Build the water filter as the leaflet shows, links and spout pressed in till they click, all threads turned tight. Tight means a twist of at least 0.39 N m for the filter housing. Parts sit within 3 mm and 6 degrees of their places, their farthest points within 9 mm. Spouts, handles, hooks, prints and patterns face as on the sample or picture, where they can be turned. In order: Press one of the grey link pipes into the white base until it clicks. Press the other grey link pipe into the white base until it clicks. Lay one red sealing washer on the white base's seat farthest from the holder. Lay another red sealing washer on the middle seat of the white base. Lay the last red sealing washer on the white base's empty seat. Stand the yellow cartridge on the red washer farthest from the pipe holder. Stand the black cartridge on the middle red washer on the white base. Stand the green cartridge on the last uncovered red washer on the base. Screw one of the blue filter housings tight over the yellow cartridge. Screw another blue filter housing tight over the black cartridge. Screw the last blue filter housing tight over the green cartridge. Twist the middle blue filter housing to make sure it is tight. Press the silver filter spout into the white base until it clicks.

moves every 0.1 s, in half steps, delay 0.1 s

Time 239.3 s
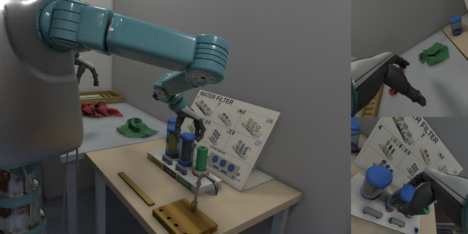C516 R518585483500600500589500545063t515508625i521586626m504586626e520510408 L402558560500600500445500416096t515512623i521394624m504394625e314511542

R477462543500492500500
R466474571500488500500e499490561
R462482592500484500500
R462488602500480500500
R467492603500478500500
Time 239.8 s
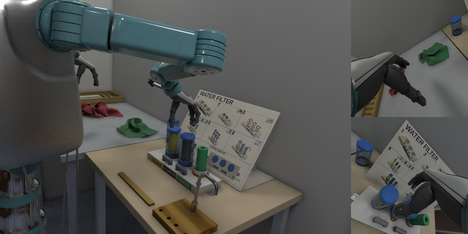C516 R511576497500600500585500553075t515502625i521592626m504592626e519507419 L401558560500600500445500416096t515512623i521394624m504394625e314511542

R473496603501478502500
R477498605501480502500e470500580
R481502607500480500500e463502583
R488504610502480499500e458504580
R494510608502480499500e451510578
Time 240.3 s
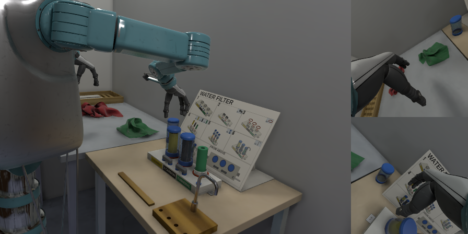C516 R504575525500600499573501568075t515502625i521592626m504592626e512508442 L401558560500600500445500416096t515512623i521394624m504394625e314511542

R500514606502478499500e444514575
R505522599503480500500e438520570
R511532590503482500500
R511542564502486499500
R508548537502492499500
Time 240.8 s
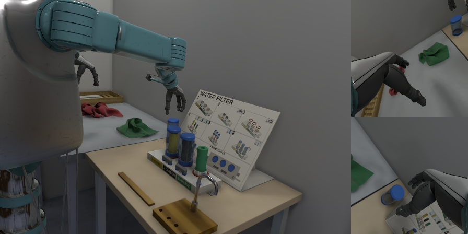C516 R504580553499600499560501580075t515502625i521592626m504592626e495513462 L401558560500600500445500416096t515512623i521394624m504394625e314511542

R506534515
R504516505
hold
hold
hold
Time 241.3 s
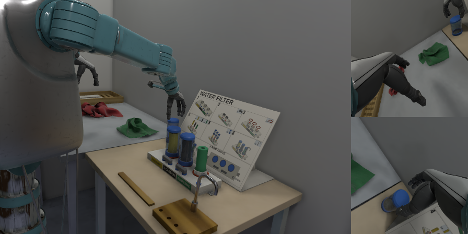C516 R505587558500600500557500582075t515502625i521592626m504592626e487518468 L402558559500600500445500416096t515512623i521394624m504394625e314511542

R496516495t500504500i500497500m500496500
R494532492502498499500m500495500
R495536494t500504500i500497500
R499530498t500504500i500497500m500495500
R498518501t500504500i500497500m500495500
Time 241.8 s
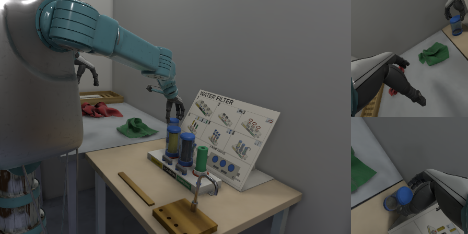C516 R505592557500600500556499583068t516505625i521589626m504587626e487520467 L401558560500600500445500416096t515512623i521394624m504394625e314511542

Rt500504500i500497500m500495500
Rt500504500i500497500m500495500
Rt500504500i500496500m500495500
Rt500504500m500494500
Rt499504500i500496500m500494500
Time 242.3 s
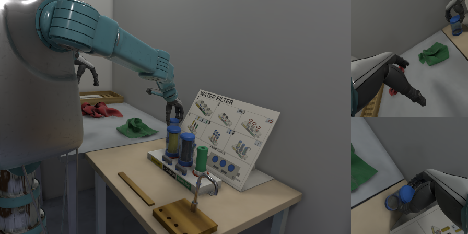C516 R504594557500600501556499583056t516511625i521584626m504580626e485522467 L401558560500600500445500416096t515512623i521394624m504394625e314511542

Rt499499500i500496500m500494500
Ri500496500m500500499
R500494500500498500500t500499500i500495500
R499464496500488500500i500495500
R497430490500474500500i500494500
